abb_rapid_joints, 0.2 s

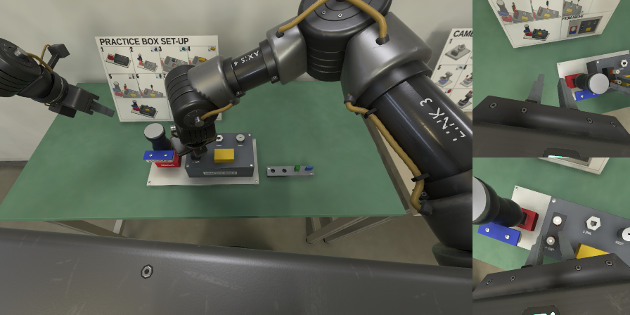R joints 102 -19 -111 95 -60 -15 -12, 450 162 124, 34 24 -91, 58 -81 1, 28. L joints 109 73 -99 127 -72 -6 -54, 482 401 229, 43 -13 -89, -30 -95 0, 27. Torso joints 760. Head 5 58. Camera 119 6 621, 52 4 -85, 8 -100 0
T_ROB_R: MoveAbsJ [101.6,-19.2,-111.0,94.7,-59.7,-15.0,-12.0], vmax, fine, tool0;
T_ROB_R: g_MoveTo 28.0;
T_ROB_L: MoveAbsJ [108.9,73.0,-99.4,127.0,-72.1,-6.5,-53.8], vmax, fine, tool0;
T_ROB_L: g_MoveTo 27.4;
Set_torso [760.0];
Set_head [4.6,58.3];

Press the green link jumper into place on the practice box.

T_ROB_R: MoveAbsJ [103.9,-17.9,-108.8,96.3,-61.0,-12.8,-11.4], vmax, fine, tool0;
